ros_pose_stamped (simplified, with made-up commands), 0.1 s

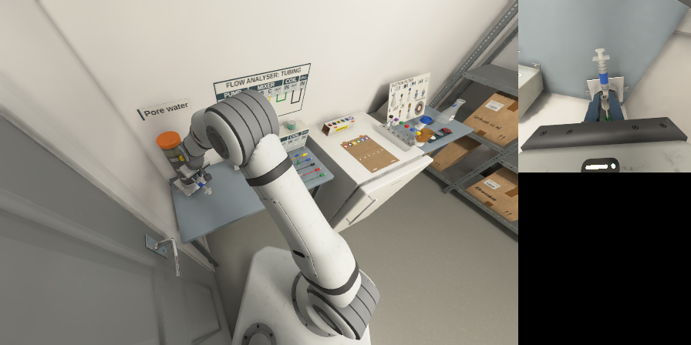R 395 548 175, 15 27 -95, -88 48 0, 15. Camera -3 167 802, 60 14 -79, 23 -97 0
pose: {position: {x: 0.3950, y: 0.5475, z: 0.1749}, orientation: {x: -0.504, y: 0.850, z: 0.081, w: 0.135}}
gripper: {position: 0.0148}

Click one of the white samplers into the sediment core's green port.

pose: {position: {x: 0.4016, y: 0.5594, z: 0.1747}, orientation: {x: -0.504, y: 0.849, z: 0.081, w: 0.135}}
gripper: {position: 0.0001}
